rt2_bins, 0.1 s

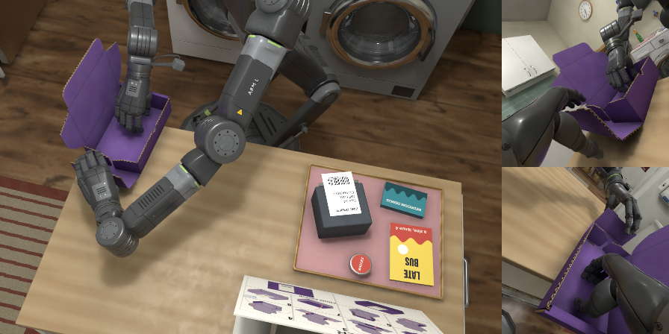R 360 141 838, -1 0 -100, 66 75 -1, 40, tips 15 20 124, 21 74 126, 4 74 125, -12 75 122, -28 77 109. L 504 291 886, 0 -64 -77, -1 77 -64, 94, tips 15 8 124, 21 -101 125, 4 -101 125, -13 -102 121, -28 -101 104. Base. Camera 463 942 1988, -24 -42 -87, -91 41 5

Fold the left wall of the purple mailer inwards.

0 128 128 128 128 128 128 189 128 128 128 128 128 128 128 128 128 128 128 128 128 128 128 126 126 127 128 128 128 6 128 128 128 128 128 128 128 128 128 128 128 128 128 128 128 128 128 128
